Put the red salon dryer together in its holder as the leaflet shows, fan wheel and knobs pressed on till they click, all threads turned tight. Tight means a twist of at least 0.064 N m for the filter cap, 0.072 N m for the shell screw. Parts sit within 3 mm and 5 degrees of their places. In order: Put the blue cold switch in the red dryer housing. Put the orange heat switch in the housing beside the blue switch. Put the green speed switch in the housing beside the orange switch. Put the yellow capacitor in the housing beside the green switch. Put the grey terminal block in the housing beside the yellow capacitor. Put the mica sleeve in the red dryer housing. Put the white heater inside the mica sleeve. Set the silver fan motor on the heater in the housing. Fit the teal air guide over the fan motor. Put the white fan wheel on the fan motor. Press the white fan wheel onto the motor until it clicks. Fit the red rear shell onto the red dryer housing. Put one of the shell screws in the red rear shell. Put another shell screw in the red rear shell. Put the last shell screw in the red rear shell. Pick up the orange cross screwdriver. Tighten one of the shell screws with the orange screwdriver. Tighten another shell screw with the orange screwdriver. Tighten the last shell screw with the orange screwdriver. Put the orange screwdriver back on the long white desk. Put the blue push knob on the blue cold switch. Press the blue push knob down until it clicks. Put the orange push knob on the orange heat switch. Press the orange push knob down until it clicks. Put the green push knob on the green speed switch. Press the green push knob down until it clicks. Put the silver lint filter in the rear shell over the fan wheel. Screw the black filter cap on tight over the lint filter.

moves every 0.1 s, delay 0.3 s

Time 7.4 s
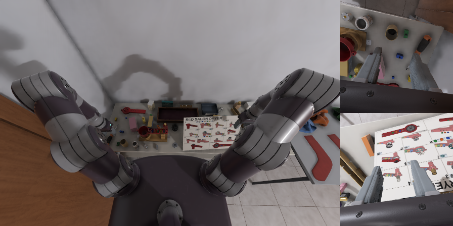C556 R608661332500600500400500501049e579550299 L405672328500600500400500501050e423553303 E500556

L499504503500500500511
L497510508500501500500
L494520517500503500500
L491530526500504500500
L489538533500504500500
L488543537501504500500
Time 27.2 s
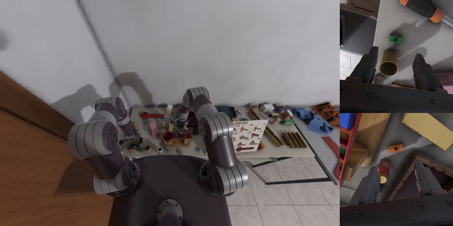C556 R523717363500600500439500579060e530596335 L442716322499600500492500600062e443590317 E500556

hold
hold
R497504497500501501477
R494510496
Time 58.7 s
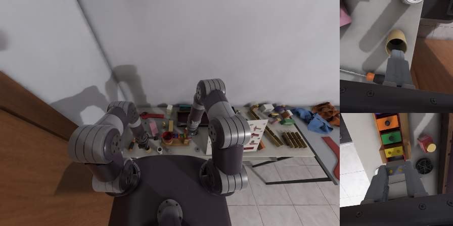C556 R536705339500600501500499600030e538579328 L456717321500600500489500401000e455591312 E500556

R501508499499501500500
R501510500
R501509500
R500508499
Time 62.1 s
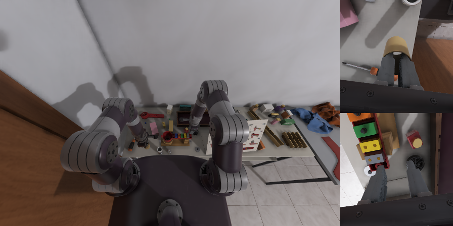C556 R543708351500600500501500600036e545585333 L457704322500600503488503401013e457576311 E500556

R502500503 L554500524499506500500
R501500500 L554502523499506500500
L547501519500505499500
L537500515500504499500
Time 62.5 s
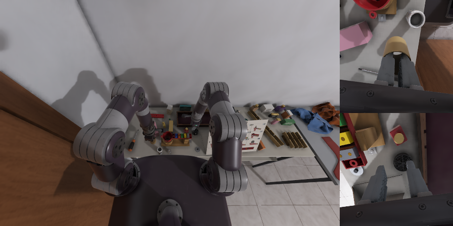C556 R546711357500600500501500600036e546588334 L475698331499600501481501402013e473573318 E500556

L525500511500503499500
L515500506500502499500
L507499502
L502499500
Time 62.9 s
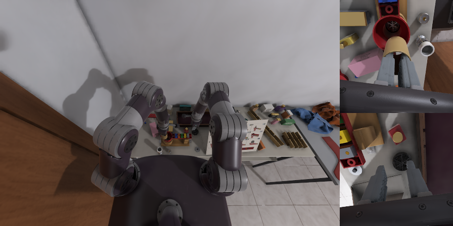C556 R546711358500600500501500600036e546588334 L493698339499600500474500403013e483576319 E500556

hold
hold
hold
hold
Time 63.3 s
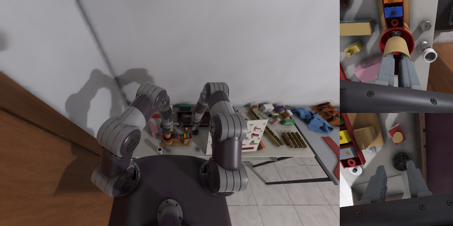C556 R546711358500600500501500600036e546588334 L496698340500600500473500404013e484577319 E500556

R499499499 L498500499
R498499499
hold
L499499499
hold
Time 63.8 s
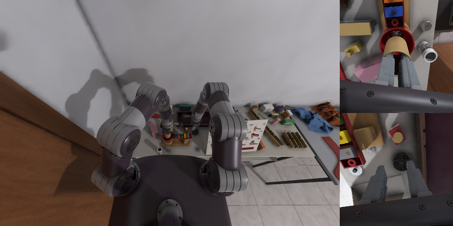C556 R545711358500600500501500600036e546588334 L496699340500600500473500404013e484577319 E500556

hold
L499504498
L498509498501500499500
L498516498
L499521499
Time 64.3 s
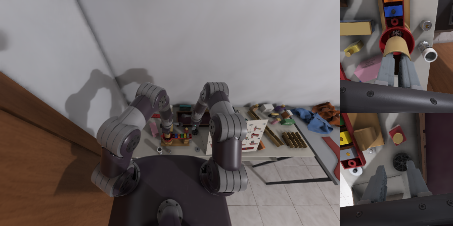C556 R545711358500600500501500600036e546588334 L496699340500600500473500404013e484577319 E500556

L500523499
L500524499
L500524499
L499523499
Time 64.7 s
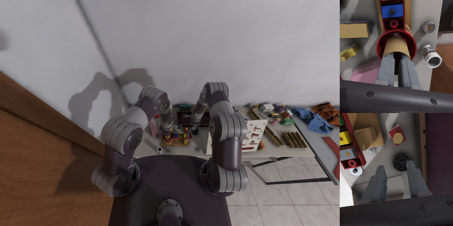C556 R545711358500600500501500600036e546588334 L495708340500600500473500404013e485585322 E500556

L499522499
L499521499
L500517499
L500513499
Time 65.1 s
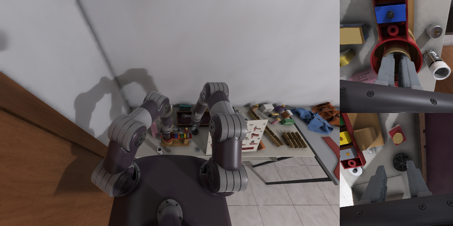C556 R545711358500600500501500600036e546588334 L495720340500600500473500404014e486595324 E500556

L500508499
L499505499
hold
hold
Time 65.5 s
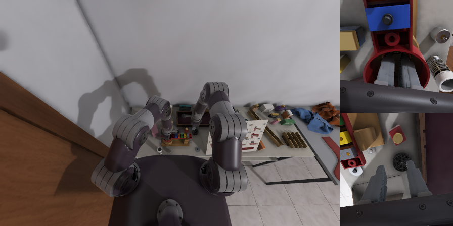C556 R545711357500600500501500600036e546588334 L496726340500600500473501404014e487601325 E500556

hold
L500499499500500500493
hold
L500499500500500500504
hold
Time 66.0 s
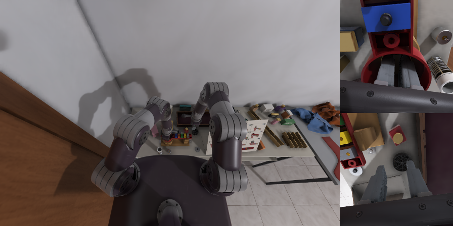C556 R545711357500600500501500600036e546588334 L495726340501600500473501404003e487602325 E500556

L499499499
L499495499
L499489499
L500480499
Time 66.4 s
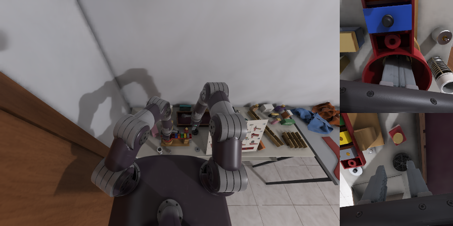C556 R545711357500600500501500600036e546588334 L495726340500600500473500404004e487602325 E500556

L500473499
L499472499
L499475499
L499482499
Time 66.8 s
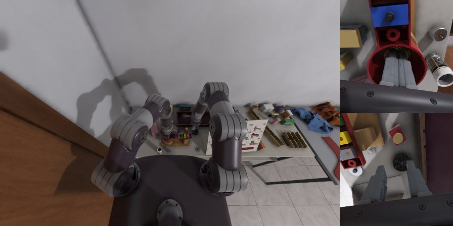C556 R545711357500600500501500600036e546588334 L496718340501600501473501404004e486594324 E500556

R500498499 L500488499
R500493499 L499489499
R498486498 L496488499
R493480495 L484490498
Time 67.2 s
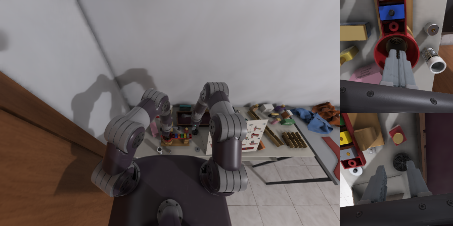C556 R545711358500600500501500600036e546588334 L495710340501600501473501404004e485587322 E500556

R486479491500499500534 L471493498
R472487483500498500500 L457497498
R460497475500497500500 L446501498
R452504470500497500500 L439504497
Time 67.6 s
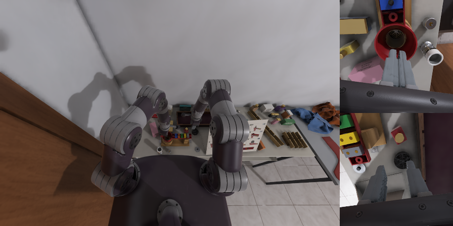C556 R542703356500600500501500600051e544580331 L488706340501600500473501404004e480582322 E500556

R448507467500496500500 L438505497
R446508466500496500500 L438504497
R447508465500496500500 L438504496
R447508465500496501500 L440504496
